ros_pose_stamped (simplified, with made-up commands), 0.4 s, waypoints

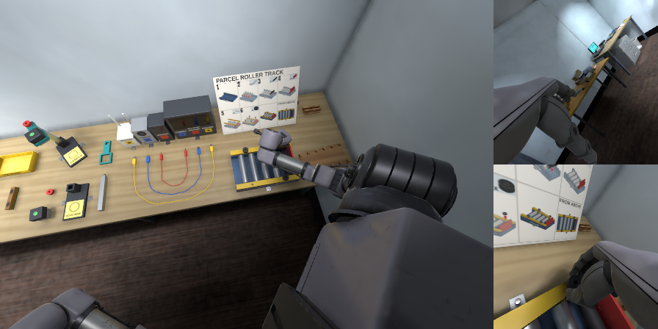R 285 -520 77, 1 1 -100, -26 -97 -1, 22, tips 15 27 124, 22 63 125, 5 64 125, -12 43 55, -28 40 51. L 436 495 297, -26 37 -89, 11 -91 -41, 96, tips 15 12 123, 26 -105 124, 5 -106 125, -16 -106 122, -40 -102 103. Base. Head -60 68. Camera 189 -49 924, 19 -32 -93, -87 -50 0
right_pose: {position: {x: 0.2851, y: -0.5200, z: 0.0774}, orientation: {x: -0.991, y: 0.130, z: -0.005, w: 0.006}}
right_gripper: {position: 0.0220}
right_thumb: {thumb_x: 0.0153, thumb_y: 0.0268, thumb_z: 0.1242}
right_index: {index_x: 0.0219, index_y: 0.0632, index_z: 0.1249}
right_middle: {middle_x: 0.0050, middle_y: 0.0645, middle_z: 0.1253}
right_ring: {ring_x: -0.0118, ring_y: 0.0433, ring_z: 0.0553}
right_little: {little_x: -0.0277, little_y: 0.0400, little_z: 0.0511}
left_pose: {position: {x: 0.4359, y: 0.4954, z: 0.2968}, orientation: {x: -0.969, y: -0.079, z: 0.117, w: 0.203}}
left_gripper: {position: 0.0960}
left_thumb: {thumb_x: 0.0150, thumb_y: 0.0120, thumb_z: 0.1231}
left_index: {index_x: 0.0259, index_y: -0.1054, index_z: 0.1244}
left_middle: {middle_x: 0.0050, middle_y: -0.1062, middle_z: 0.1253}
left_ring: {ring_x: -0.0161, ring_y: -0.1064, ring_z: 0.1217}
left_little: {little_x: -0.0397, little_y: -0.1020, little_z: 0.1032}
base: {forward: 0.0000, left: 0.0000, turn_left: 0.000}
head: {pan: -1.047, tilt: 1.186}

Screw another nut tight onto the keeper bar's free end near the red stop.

right_pose: {position: {x: 0.2840, y: -0.5196, z: 0.0793}, orientation: {x: -0.871, y: 0.491, z: 0.000, w: 0.001}}
right_gripper: {position: 0.0070}
right_thumb: {thumb_x: 0.0160, thumb_y: 0.0373, thumb_z: 0.1217}
right_index: {index_x: 0.0214, index_y: 0.0575, index_z: 0.1234}
right_middle: {middle_x: 0.0050, middle_y: 0.0576, middle_z: 0.1235}
right_ring: {ring_x: -0.0117, ring_y: 0.0428, ring_z: 0.0557}
right_little: {little_x: -0.0275, little_y: 0.0401, little_z: 0.0512}
left_pose: {position: {x: 0.4357, y: 0.4953, z: 0.2966}, orientation: {x: -0.969, y: -0.079, z: 0.117, w: 0.202}}
left_thumb: {thumb_x: 0.0150, thumb_y: 0.0119, thumb_z: 0.1231}
base: {forward: -0.0001, left: 0.0000, turn_left: 0.000}
